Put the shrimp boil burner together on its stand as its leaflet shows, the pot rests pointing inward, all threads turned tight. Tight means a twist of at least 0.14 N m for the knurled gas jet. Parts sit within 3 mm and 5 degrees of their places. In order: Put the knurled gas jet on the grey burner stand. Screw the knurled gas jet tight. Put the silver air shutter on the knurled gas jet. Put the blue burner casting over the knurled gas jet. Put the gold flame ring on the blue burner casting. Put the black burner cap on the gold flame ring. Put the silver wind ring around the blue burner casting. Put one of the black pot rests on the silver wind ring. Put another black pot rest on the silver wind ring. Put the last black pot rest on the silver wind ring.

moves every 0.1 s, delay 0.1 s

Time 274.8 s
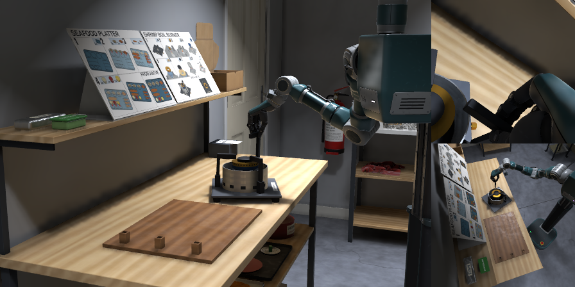C510 R541588761496600501414496551007t516535624i520557626m505557625r488551622l472553609e626572704

hold
R500499498
R499499498
hold
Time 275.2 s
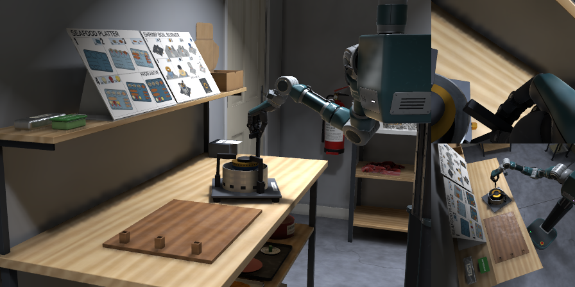C510 R541589761497600501414496551007t515536624i520557626m504557625r488551622l472553609e626572704

hold
hold
R500502498499499500500
R500505498499498499500
R500507498499498499500
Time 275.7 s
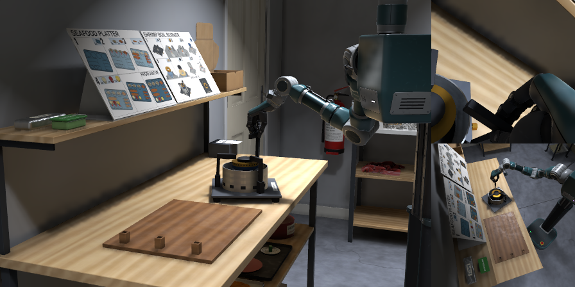C510 R540589760497600501414497551007t515536624i520557626m504557625r488551622l472553609e625572704

R500506499499498499500
R500503499499498500500
hold
hold
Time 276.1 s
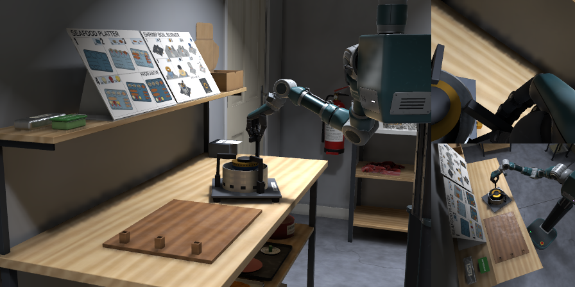C510 R540592760498600499412499548007t515536624i520557626m504557625r488551622l472553609e625572704

R501500498
R501503498
R501505499
R501505499
